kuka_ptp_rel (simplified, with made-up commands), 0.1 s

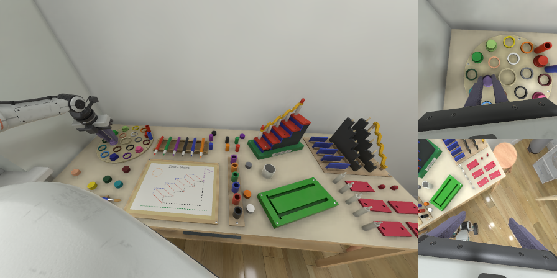R joints 14 109 20 113 -64 105 -137, 328 -419 1107, 17 -4 -98, -26 -97 0, 128. L joints 86 94 -105 72 92 -55 15, 363 729 784, 24 18 -96, 59 -80 0, 26. Torso joints 302. Base. Head 29 43. Camera 142 39 1276, 64 35 -68, 48 -88 0

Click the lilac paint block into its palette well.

R: PTP_REL {A1 0.14, A2 -0.13, A3 -0.06, A4 0.02, A5 -0.06, A6 0.10, A7 -0.01}
L: PTP_REL {A1 0.03, A2 0.09, A3 0.05, A4 0.14, A5 -0.10, A6 -0.04, A7 0.08}
L: GRIP(37.5)
